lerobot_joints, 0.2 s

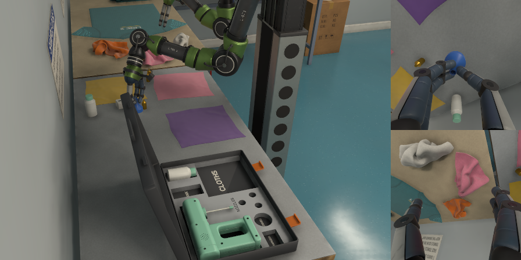R joints 48 -12 134 -38 -81 -120, 278 -549 243, 18 -29 -94, 36 91 -21, 126, tips 0 -75 146, 12 74 147, -12 74 147. L joints -29 8 94 -40 -94 -103, 499 66 112, 1 0 -100, 59 81 0, 0, tips 0 9 144, 12 -8 146, -12 -9 146. Torso joints 726. Base. Camera 563 1454 884, -18 -81 -56, -98 22 0
{"right_j1.pos": 47.7, "right_j2.pos": -12.2, "right_j3.pos": 133.5, "right_j4.pos": -38.0, "right_j5.pos": -81.3, "right_j6.pos": -120.2, "right_grip.pos": 100, "right_thumb_x.pos": 0.0, "right_thumb_y.pos": -74.9, "right_thumb_z.pos": 145.6, "right_index_x.pos": 11.5, "right_index_y.pos": 73.6, "right_index_z.pos": 146.7, "right_middle_x.pos": -11.5, "right_middle_y.pos": 73.7, "right_middle_z.pos": 146.7, "left_j1.pos": -29.3, "left_j2.pos": 7.6, "left_j3.pos": 94.4, "left_j4.pos": -39.9, "left_j5.pos": -94.4, "left_j6.pos": -102.5, "left_grip.pos": 0, "left_thumb_x.pos": 0.0, "left_thumb_y.pos": 8.5, "left_thumb_z.pos": 144.4, "left_index_x.pos": 11.5, "left_index_y.pos": -8.3, "left_index_z.pos": 146.0, "left_middle_x.pos": -11.5, "left_middle_y.pos": -8.6, "left_middle_z.pos": 146.1, "t1.pos": 726.0, "forward.pos": 0.0, "left.pos": 0.0, "turn_left.pos": 0.0}

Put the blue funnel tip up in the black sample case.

{"right_j1.pos": 47.7, "right_j2.pos": -12.2, "right_j3.pos": 133.5, "right_j4.pos": -38.0, "right_j5.pos": -81.4, "right_j6.pos": -120.2, "right_grip.pos": 100, "right_thumb_x.pos": 0.0, "right_thumb_y.pos": -74.8, "right_thumb_z.pos": 145.6, "right_index_x.pos": 11.5, "right_index_y.pos": 73.6, "right_index_z.pos": 146.8, "right_middle_x.pos": -11.5, "right_middle_y.pos": 73.6, "right_middle_z.pos": 146.8, "left_j1.pos": -28.8, "left_j2.pos": 7.3, "left_j3.pos": 94.8, "left_j4.pos": -39.8, "left_j5.pos": -95.0, "left_j6.pos": -103.0, "left_grip.pos": 0, "left_thumb_x.pos": 0.0, "left_thumb_y.pos": -0.3, "left_thumb_z.pos": 140.5, "left_index_x.pos": 11.5, "left_index_y.pos": -0.5, "left_index_z.pos": 142.9, "left_middle_x.pos": -11.5, "left_middle_y.pos": -1.8, "left_middle_z.pos": 142.7, "t1.pos": 726.0, "forward.pos": 0.0, "left.pos": 0.0, "turn_left.pos": 0.0}
